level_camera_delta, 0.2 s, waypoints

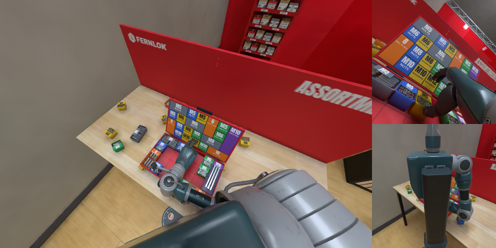R 18 631 268, 31 78 55, 39 -63 67, 74, tips 15 2 124, 24 91 125, 7 91 126, -10 40 66, -22 39 60. Base. Head -20 55. Camera 712, 0 82 57, 100 0 0

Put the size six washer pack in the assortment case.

R443496484488478509506t500497500i500503500m500503500r500500500l500500499 B500500500
